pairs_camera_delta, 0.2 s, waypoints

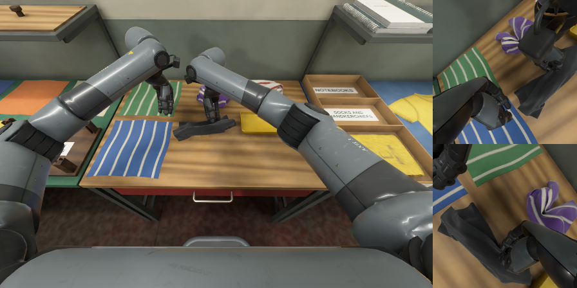R -16 -97 673, 17 96 21, -18 -18 97, 1, tips 18 42 120, 25 58 123, 6 62 123, -14 60 121. L -183 -125 613, 0 94 35, 0 35 -94, 3, tips 17 -37 123, 24 -57 124, 6 -57 124, -14 -57 121. Base. Head 0 55. Camera 1305, 0 -57 -82

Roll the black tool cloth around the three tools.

R: position x=+0 y=+0 z=+1 rotation rx=+0.8 ry=+0.1 rz=+0.4 grip=-1 thumb thumb_x=+0 thumb_y=+2 thumb_z=+0 index index_x=+0 index_y=-3 index_z=+0 middle middle_x=+0 middle_y=-2 middle_z=+0 ring ring_x=+0 ring_y=-1 ring_z=+0 | L: position x=+0 y=+0 z=+0 grip=-1 thumb thumb_x=+0 thumb_y=+0 thumb_z=+0 index index_x=+0 index_y=+0 index_z=+0 middle middle_x=+0 middle_y=+1 middle_z=+0 ring ring_x=+0 ring_y=+0 ring_z=+0 | base forward=+0 left=+0 turn_left=+0.0 | head pan=+0.2 tilt=+0.1
